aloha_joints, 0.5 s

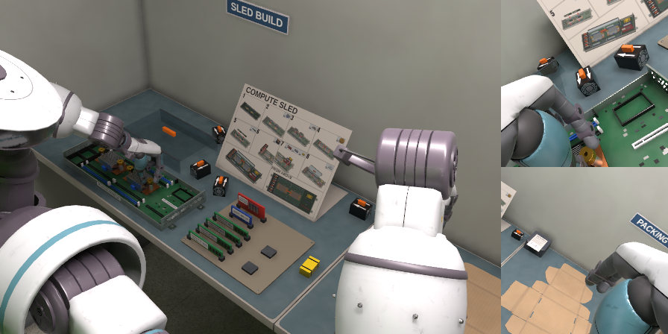R joints 2 81 62 119 90 -103 21, 429 -545 531, 0 0 -100, 100 0 0, 119, tips 21 -14 152, 30 130 154, 6 130 155. L joints 110 74 -121 121 38 -48 72, 603 359 60, 0 0 -100, -100 0 0, 0, tips 9 -45 154, 36 -70 155, 9 -56 91. Torso joints 528. Base. Camera -206 -756 1133, 60 52 -60, 67 -75 2
[1.921, 1.284, -2.118, 2.107, 0.663, -0.832, 1.251, 0.00, 0.009, -0.045, 0.154, 0.036, -0.070, 0.155, 0.009, -0.056, 0.091, 0.041, 1.410, 1.083, 2.077, 1.575, -1.797, 0.370, 1.00, 0.021, -0.014, 0.152, 0.030, 0.130, 0.154, 0.006, 0.130, 0.155, 0.528, 0.000, 0.000, 0.000]

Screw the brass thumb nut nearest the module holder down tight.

[1.921, 1.283, -2.118, 2.106, 0.662, -0.832, 1.251, 0.06, 0.011, -0.038, 0.154, 0.034, -0.079, 0.155, 0.009, -0.056, 0.091, 0.042, 1.409, 1.084, 2.077, 1.576, -1.797, 0.370, 1.00, 0.021, -0.014, 0.152, 0.030, 0.130, 0.154, 0.006, 0.130, 0.155, 0.528, 0.000, 0.000, 0.000]
